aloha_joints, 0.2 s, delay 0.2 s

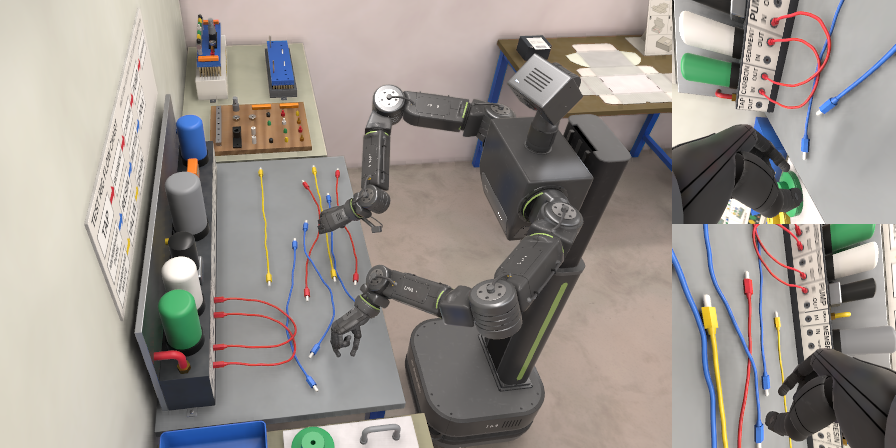R joints 95 25 -120 104 37 -75 66, 560 -119 90, 20 -53 -82, 93 36 -1, 11, tips 13 23 104, 13 56 105, 5 36 62, -8 34 56, -18 33 50. L joints 93 48 -118 103 35 -72 59, 571 308 91, 2 56 -83, -100 6 2, 12, tips 12 -22 104, 13 -57 105, 6 -37 62, -8 -34 55, -18 -33 50. Torso joints 714. Base. Camera 748 1073 1279, -13 -71 -69, -99 14 4
[1.629, 0.844, -2.059, 1.794, 0.610, -1.263, 1.035, 0.15, 0.012, -0.022, 0.104, 0.013, -0.057, 0.105, 0.006, -0.037, 0.062, -0.008, -0.034, 0.055, -0.018, -0.033, 0.050, 1.660, 0.433, -2.101, 1.823, 0.644, -1.313, 1.151, 0.14, 0.013, 0.023, 0.104, 0.013, 0.056, 0.105, 0.005, 0.036, 0.062, -0.008, 0.034, 0.056, -0.018, 0.033, 0.050, 0.714, 0.000, 0.000, 0.000]

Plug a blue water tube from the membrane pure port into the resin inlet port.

[1.569, 0.676, -2.003, 1.493, 0.703, -1.282, 1.035, 0.15, 0.012, -0.022, 0.104, 0.013, -0.056, 0.105, 0.005, -0.037, 0.063, -0.008, -0.034, 0.055, -0.018, -0.033, 0.049, 1.603, 0.333, -2.054, 1.545, 0.722, -1.300, 1.110, 0.14, 0.013, 0.022, 0.104, 0.013, 0.057, 0.105, 0.005, 0.036, 0.062, -0.008, 0.034, 0.055, -0.018, 0.033, 0.049, 0.714, 0.000, 0.000, 0.000]
